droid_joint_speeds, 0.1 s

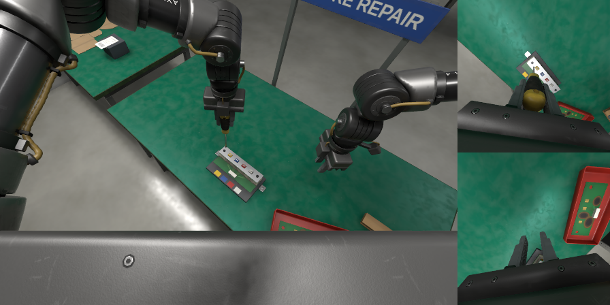R joints 94 45 -118 126 -68 -12 78, 397 -299 963, 0 0 -100, -100 0 0, 26. L joints 107 -3 -120 90 -59 17 -3, 513 12 1038, 0 0 -100, -10 -100 0, 31. Torso joints 847. Base. Head 0 60. Camera 117 0 1526, 50 0 -87, 0 -100 0

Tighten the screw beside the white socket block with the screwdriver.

[0.00, -0.01, 0.00, -0.01, 0.00, 0.00, 0.00, 0.77, -0.19, -0.10, 0.44, 0.07, -0.41, -0.23, 2.07, 1.00, 0.000, 0.000, 0.000, 0.00, 0.00, 0.00]
